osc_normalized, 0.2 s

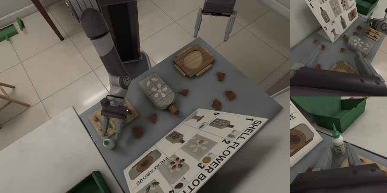R 653 -124 53, 85 -36 -39, -39 -92 0, 43. L 413 312 245, 72 -34 -60, -52 -84 -16, 94. Base. Camera 780 1 675, -39 6 -92, 20 98 -2

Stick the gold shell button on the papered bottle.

[-0.135, 0.076, 0.040, 0.036, 0.146, 0.090, 0.20, -0.002, 0.002, 0.000, 0.000, 0.000, 0.000, -1.00, 0.000, 0.000, 0.000]
